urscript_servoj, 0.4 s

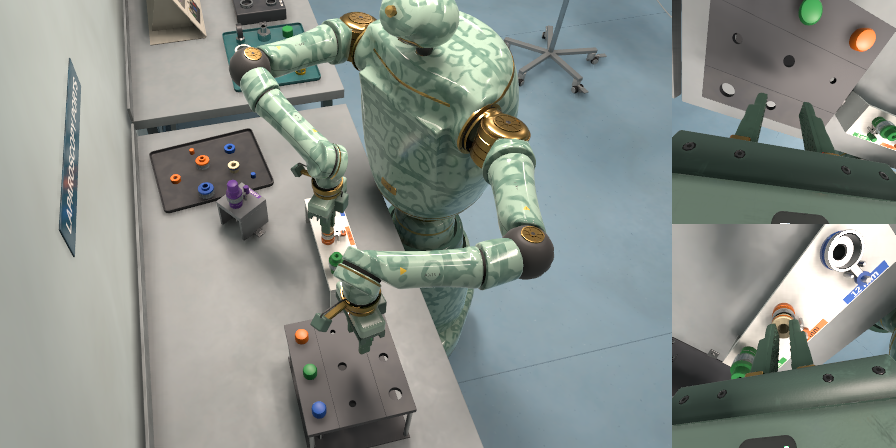R joints 109 4 -105 104 -110 88 -47, 380 45 144, 0 0 -100, -87 -49 0, 14. L joints 110 56 -95 86 134 -116 -124, 537 362 232, 0 0 -100, -23 -97 0, 40. Torso joints 284. Base. Camera 920 810 1254, -38 -52 -76, -80 59 0
servoj([1.9025, 0.0672, -1.8259, 1.8118, -1.9181, 1.5444, -0.8242]) # right
rq_move(223) # right
servoj([1.9181, 0.9719, -1.6546, 1.5096, 2.3380, -2.0201, -2.1644]) # left
rq_move(163) # left
set_torso([0.284])
set_base([0.000, 0.000, 0.0000])

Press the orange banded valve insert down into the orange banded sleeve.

servoj([1.8725, 0.0597, -1.8512, 1.7974, -1.9381, 1.5202, -0.8168]) # right
servoj([1.9176, 0.9682, -1.6540, 1.5008, 2.3394, -2.0215, -2.1687]) # left
set_torso([0.283])
set_base([0.000, 0.000, 0.0002])
